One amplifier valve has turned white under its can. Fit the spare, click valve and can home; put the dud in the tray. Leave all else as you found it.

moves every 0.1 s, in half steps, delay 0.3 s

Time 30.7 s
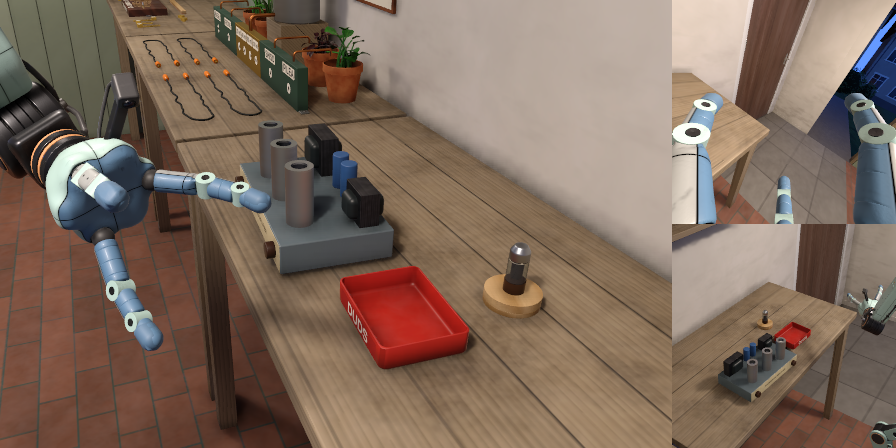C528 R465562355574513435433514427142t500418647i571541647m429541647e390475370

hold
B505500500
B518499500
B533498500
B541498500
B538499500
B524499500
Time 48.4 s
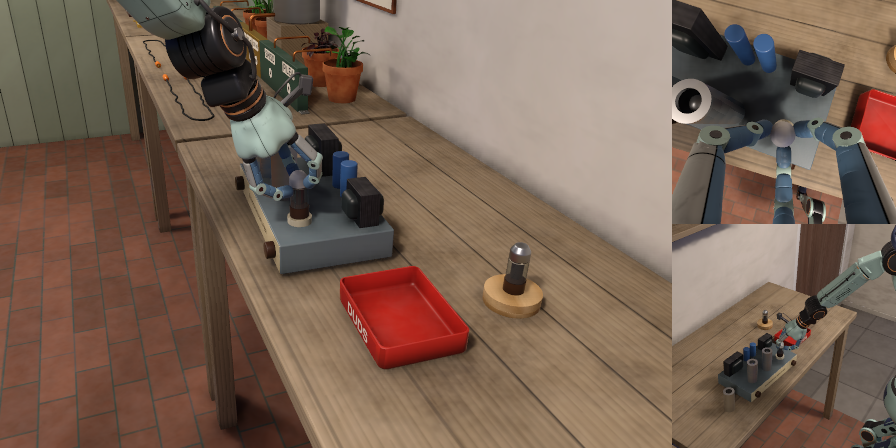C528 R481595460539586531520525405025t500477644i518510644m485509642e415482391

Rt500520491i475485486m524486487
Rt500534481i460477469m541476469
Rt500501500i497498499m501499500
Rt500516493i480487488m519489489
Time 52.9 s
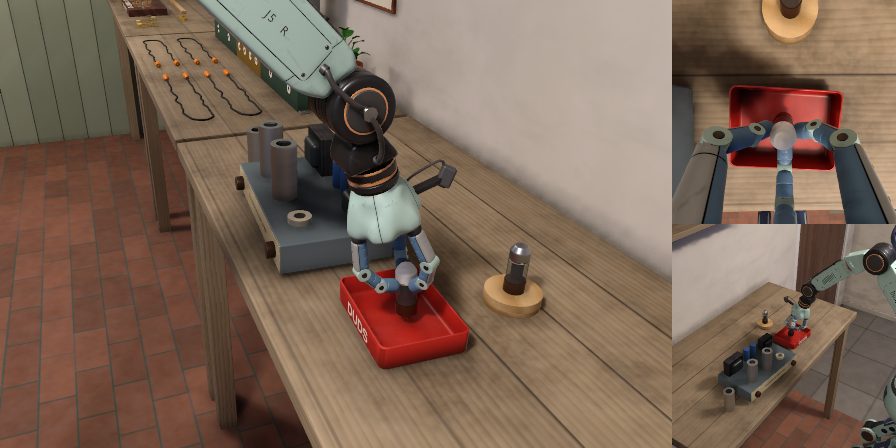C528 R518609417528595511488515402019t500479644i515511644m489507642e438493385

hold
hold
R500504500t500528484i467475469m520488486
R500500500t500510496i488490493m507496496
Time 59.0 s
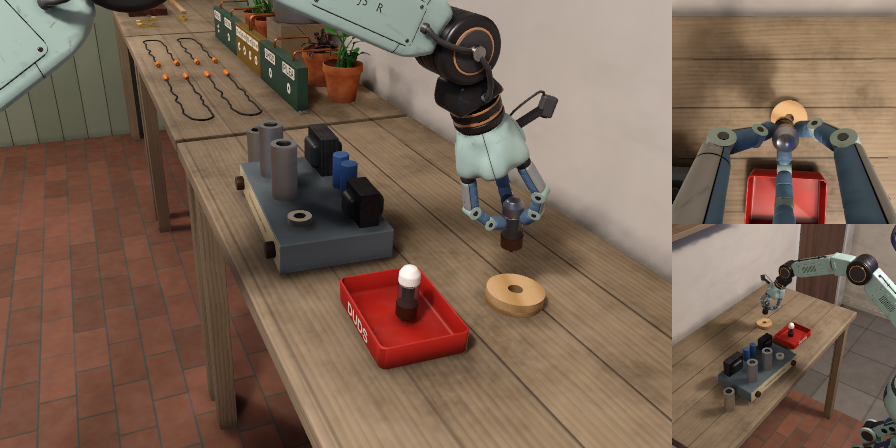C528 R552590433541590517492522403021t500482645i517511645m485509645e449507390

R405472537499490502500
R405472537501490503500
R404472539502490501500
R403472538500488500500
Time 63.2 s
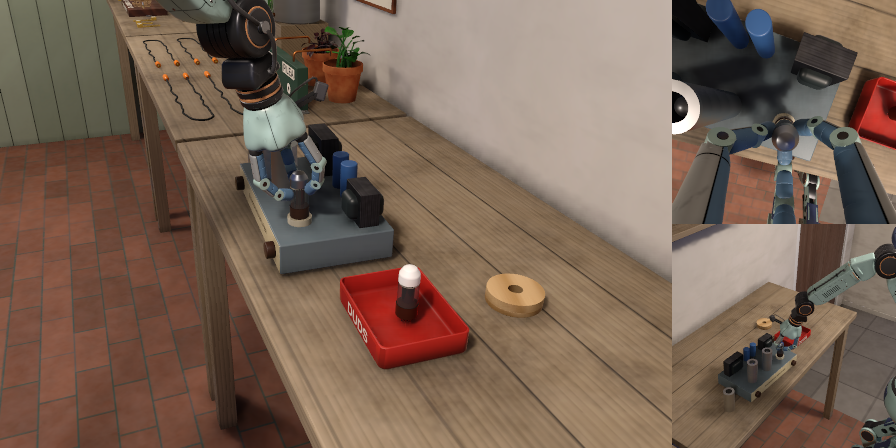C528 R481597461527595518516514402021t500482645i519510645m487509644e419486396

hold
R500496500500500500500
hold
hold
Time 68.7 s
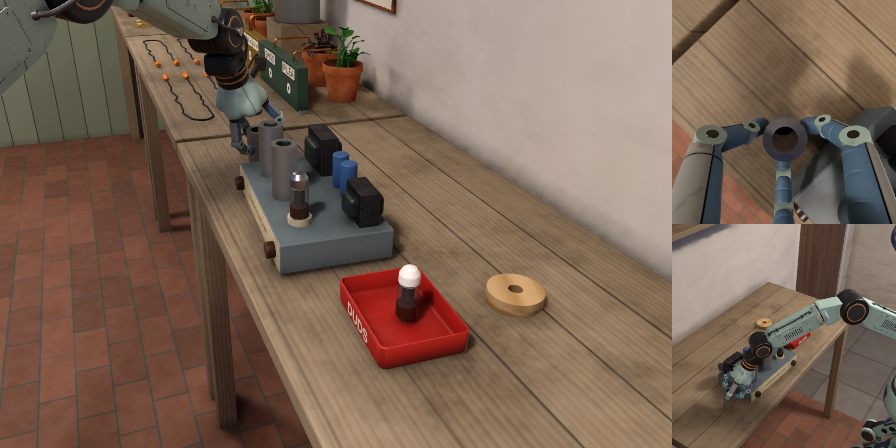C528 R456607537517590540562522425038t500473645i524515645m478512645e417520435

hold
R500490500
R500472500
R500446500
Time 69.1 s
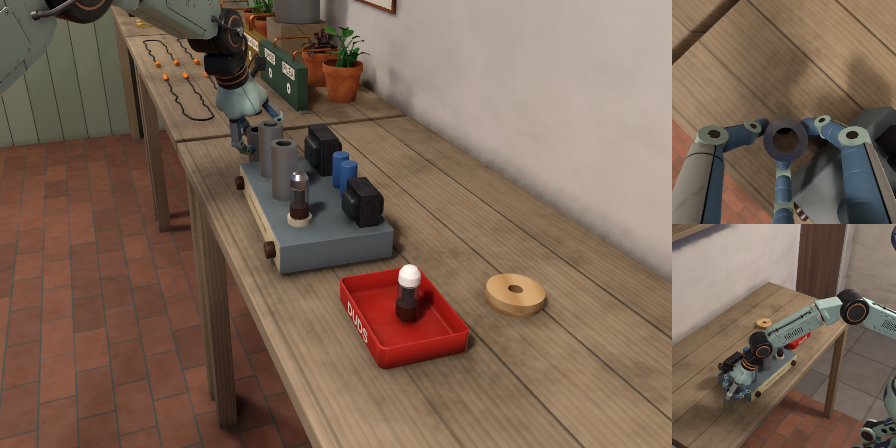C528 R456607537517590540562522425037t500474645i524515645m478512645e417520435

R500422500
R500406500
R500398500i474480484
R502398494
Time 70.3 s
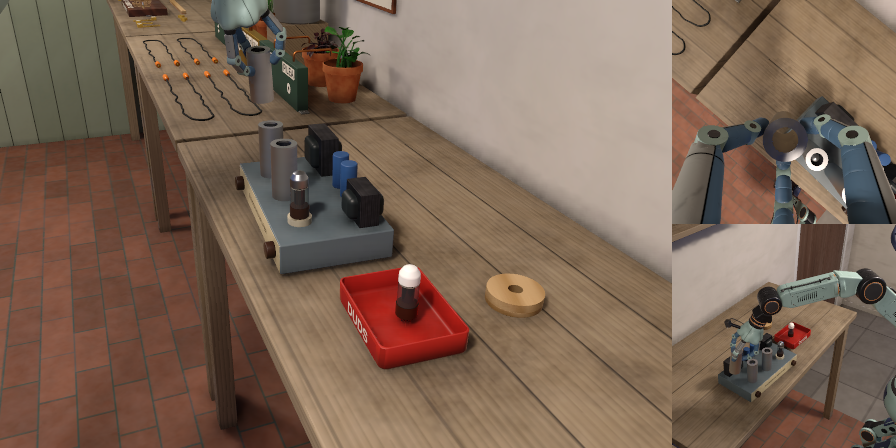C528 R460566524520590538555521419037t500473645i524514645m479512645e414500420

R531502402493520503500
R531502402494518501500
R531502402496518502500
R532502404496518502500
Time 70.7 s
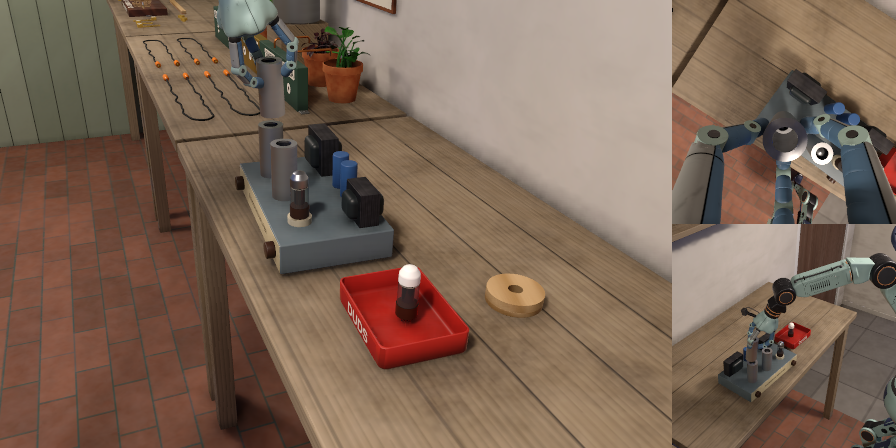C528 R467566502524592532543520412037t500473645i525514645m479511645e414489407

R531500406494518501500
R528502414494518501500m523484486
R527506420496516502500
R522510436496512502500
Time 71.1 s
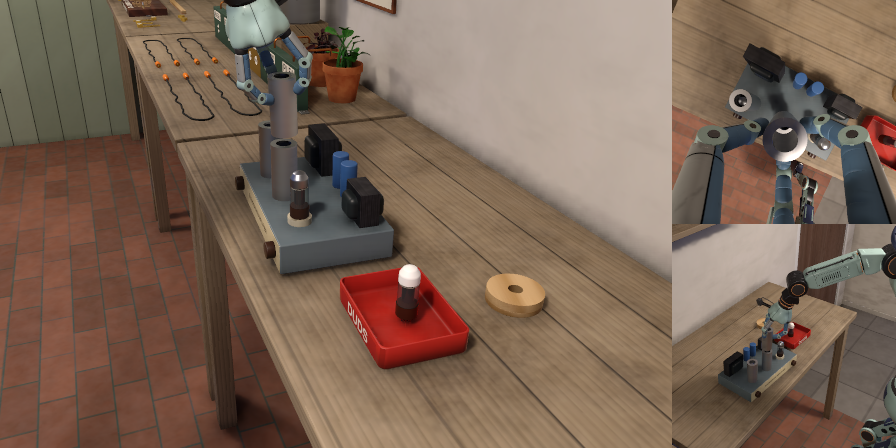C528 R474566481526593526530518406037t500473645i525514645m479511645e412482395

R514516455497508501500
R507514478497504501500
R503508492
R501502498498502499500
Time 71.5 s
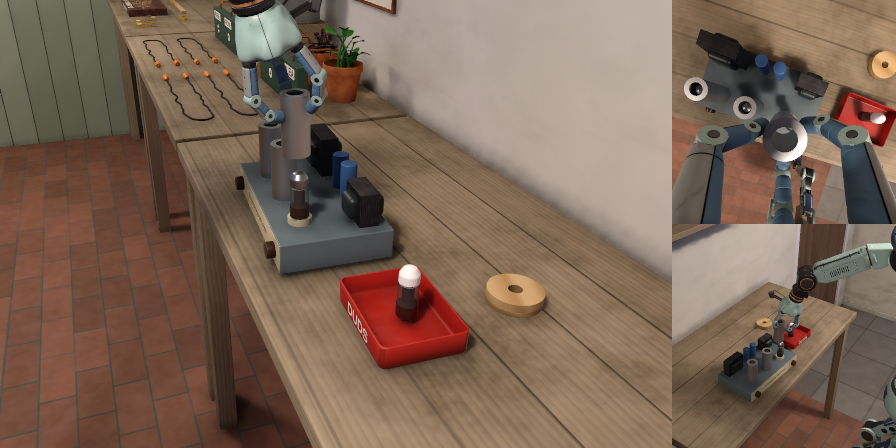C528 R480568463527594521519516403037t500473645i525514645m479511645e411479387

R500500500t500523489i475479484
R499500502500500500500
hold
R500502500m522485487
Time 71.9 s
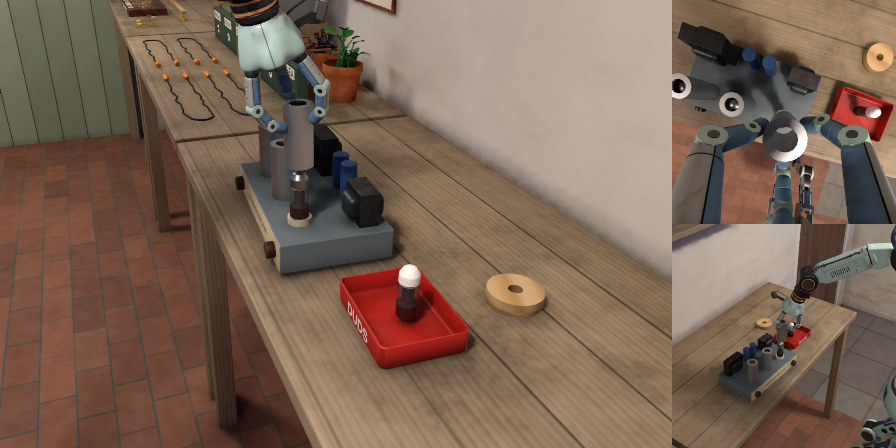C528 R481570460528594519517515402037t500473646i525514645m479511645e411479386

R500518500
R500540500
R500564500
R500576500
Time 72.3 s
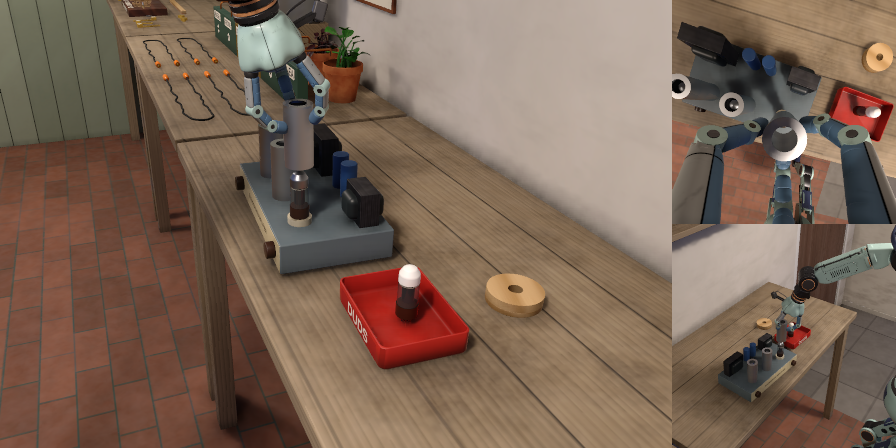C528 R481570460528594519517515402037t500473646i525513645m479511645e411479386

R500570500
R499556502
R499540502
R500528500
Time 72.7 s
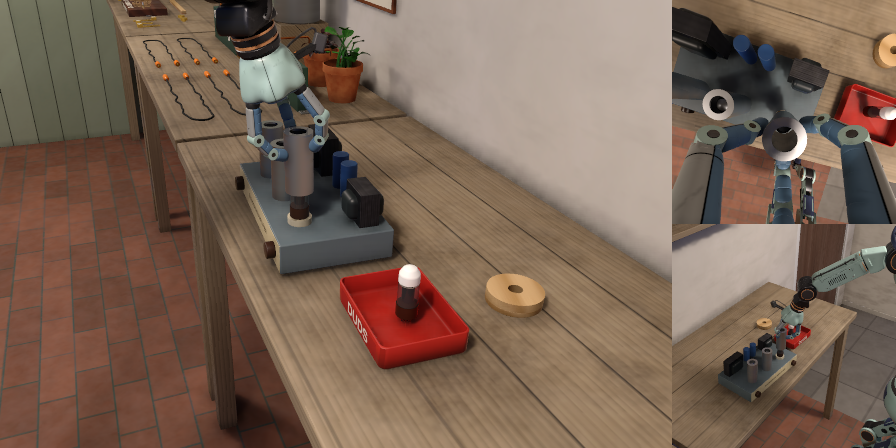C528 R481582460528594519516515402037t500473646i525513645m479511645e414481390

Ri475479485m521484488
R500504500
hold
hold
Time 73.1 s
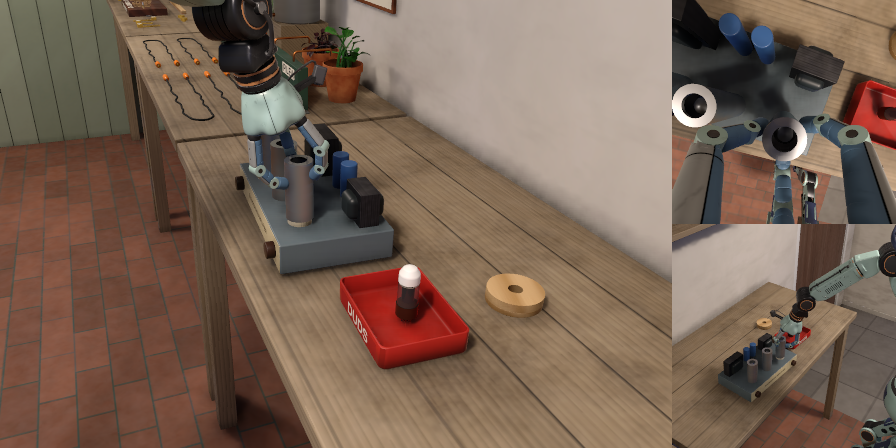C528 R481592461528594519516515402037t500473646i525513645m479511645e417484393

R500500500t500530484i471477480m527482482
R500504500t500538475i461472467m537477470
R500508500t500539474i459472465m538476468
R500512500t500539474
R500512500t500537476i459471465
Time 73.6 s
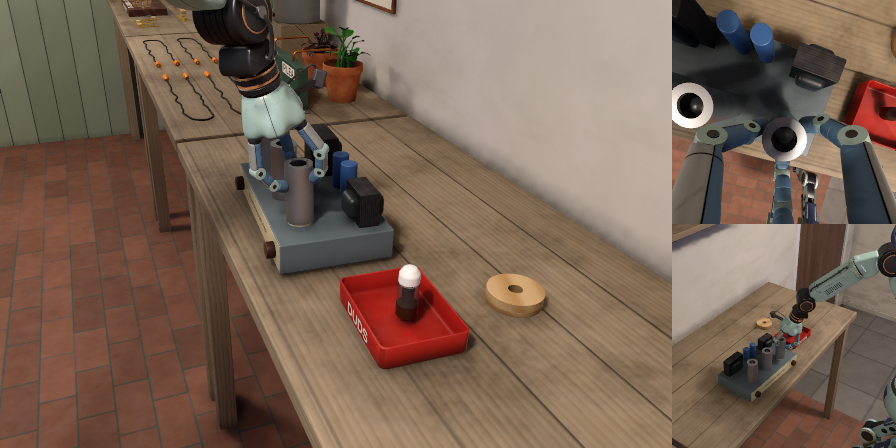C528 R481592461528594519516515402037t500472646i525513645m479510645e417484393

R500518500
R500522500
R500524500t500537478i455476464m540478465
R500528500
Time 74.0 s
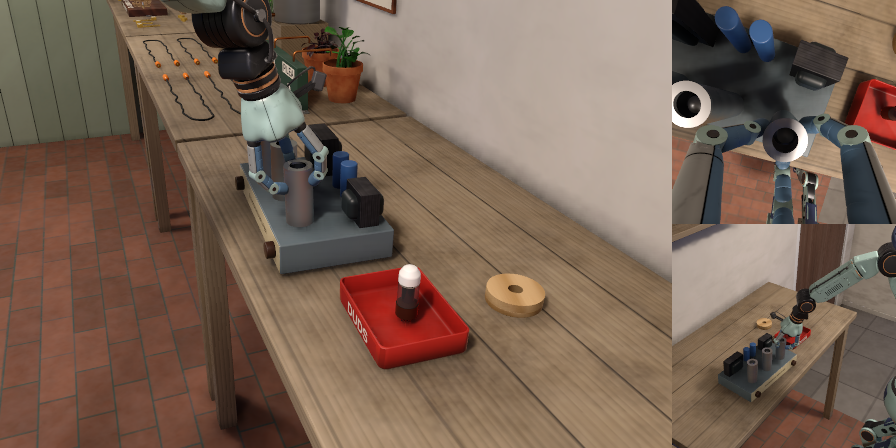C528 R480593460528594519516515402036t500473645i525513645m479511645e418484394

R502530501
R502532501i454475463m538479469
hold
Rt500537477i452475461m535480472
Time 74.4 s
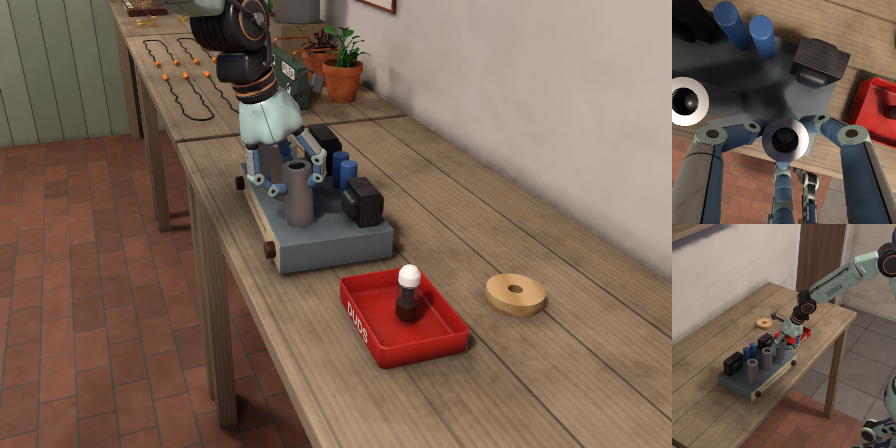C528 R480594460528594519517515403035t500473645i526513645m481510642e418484394

R504526500
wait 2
R503518502
R505508503
R506500502501500498500
R504496500
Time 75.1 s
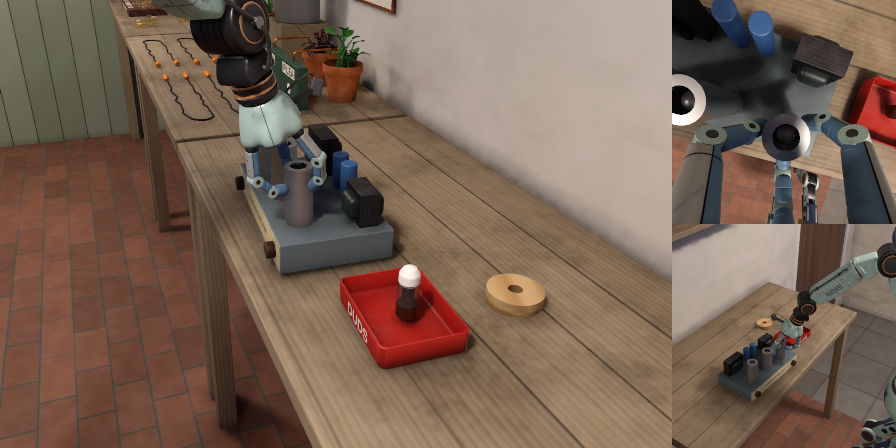C528 R480595460528594519517515403035t500473645i527513646m483509640e418485394

R504496500m536480470
hold
hold
R504498500t500520491i472484486m521488488
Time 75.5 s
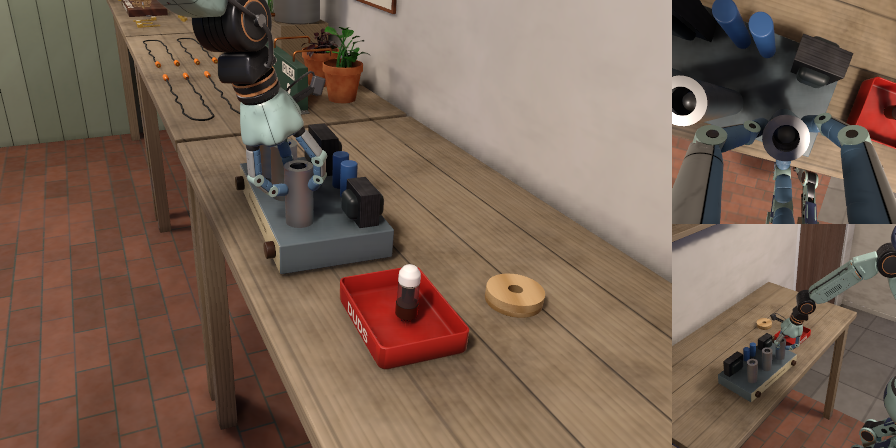C528 R480595460527595519517514402035t500473645i526514646m483509641e418485394

R504500500t500501500i499500500m501500500
Rt500498500i502501500m499501500
Rt500497500i503502500m497502501
Rt500494500i505503500m491505502
Rt500492501m488508504
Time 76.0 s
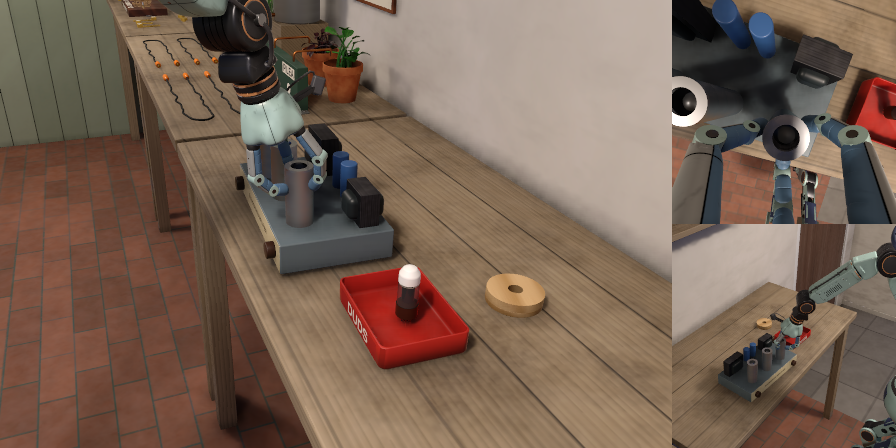C528 R480595460527594519517514402036t500472645i527515647m482509642e418485394

Rt500495501i503502500m489508504
R500494500t500496501i503502500m492505502
R500476500i502502500
R497452498t500492500i506504500m493504500
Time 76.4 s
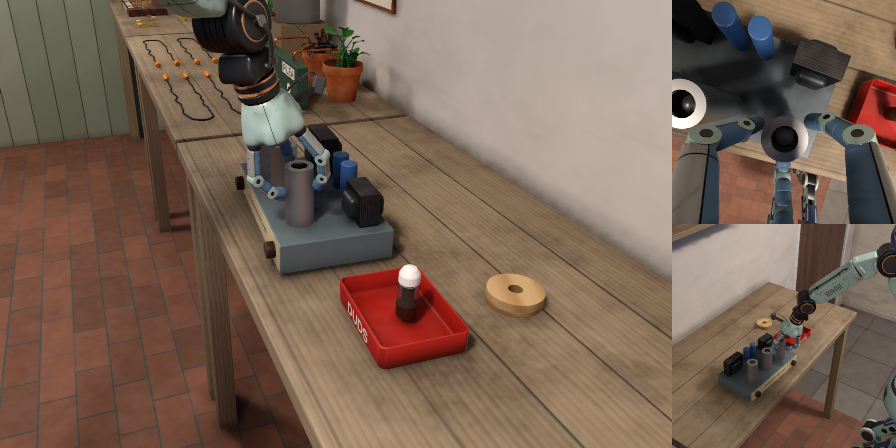C528 R481595460528594519517515403051t500465646i532517647m474514644e418484394

R488426493502500497500t500491500i508505500m492505500
R477410483506500494500i506504500
R463408469508500491500t500485500i513508500m486508500
R454416461511500490500t500493500i506504500m493504500
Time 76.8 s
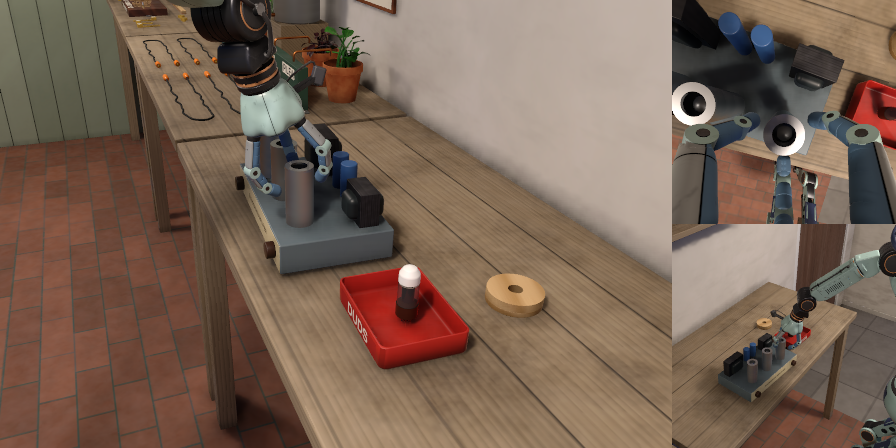C528 R480590460528594519517515403064t500460647i535520647m466520646e416483392

R454432461511500490500t500485500i514508500m486508500
R459444467510500492500t500494500i506504500m494504500
R468458475507500493500t500484500i515508500m486508500
R478472482506500494500t500479500i518511500m482511500
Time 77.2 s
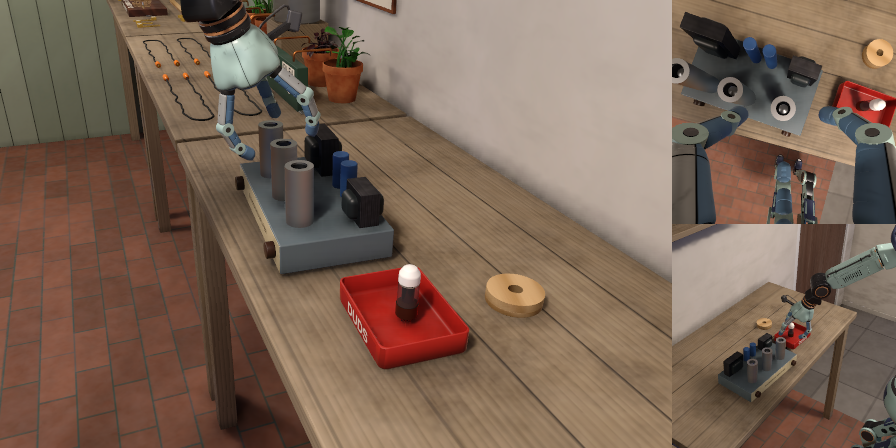C528 R473570455534591525518520404092t500445647i546527647m453527647e403475378

R489486491i516509499
hold
hold
hold
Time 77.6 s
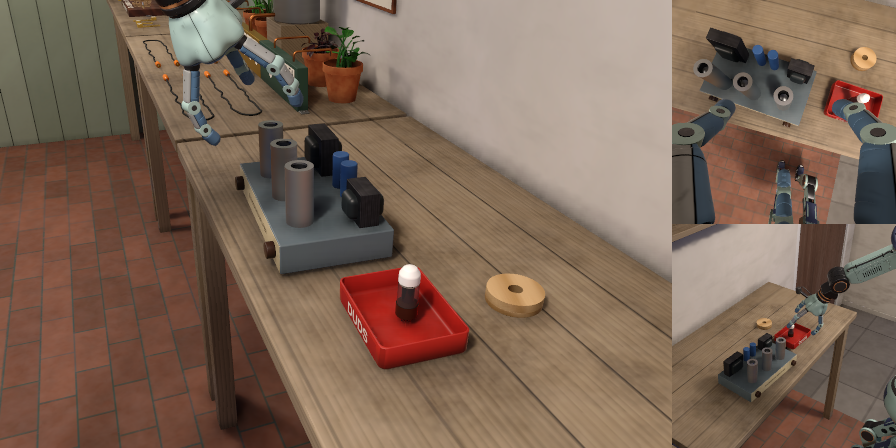C528 R466561449539587531519525405130t500427648i563537648m437536647e393471366

hold
hold
hold
hold
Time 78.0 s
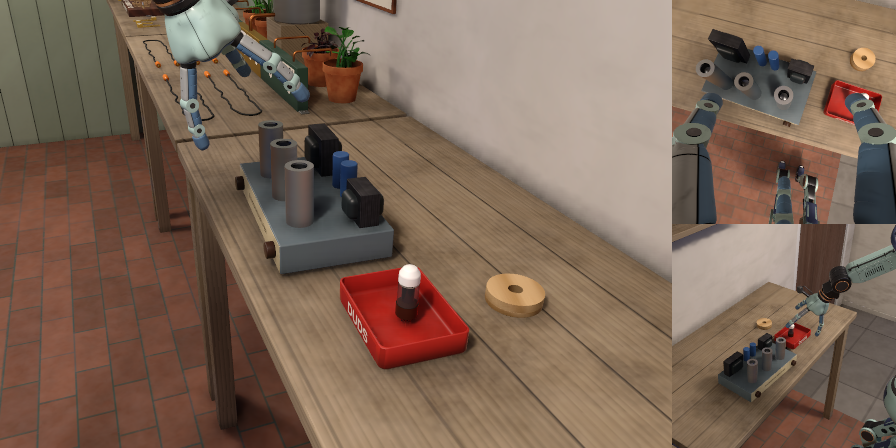C528 R466560449539586531519525405142t500418647i571541647m429541647e393471365

hold
hold
hold
hold
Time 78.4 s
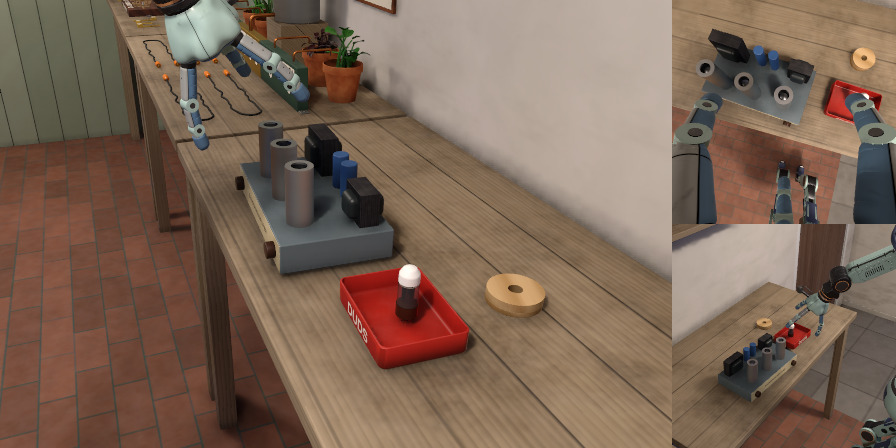C528 R466560449539586531519525405142t500418647i571541647m429541647e393471365

hold
hold
hold
hold
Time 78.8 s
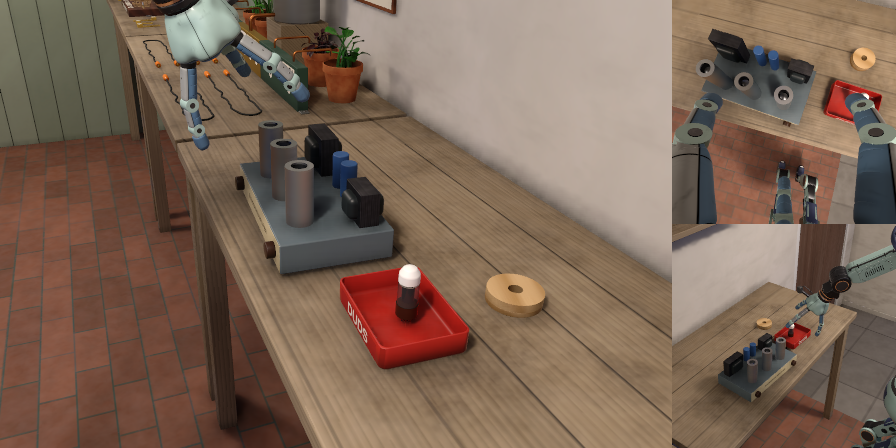C528 R466560449539586531519525405142t500418647i571541647m429541647e393471365

done
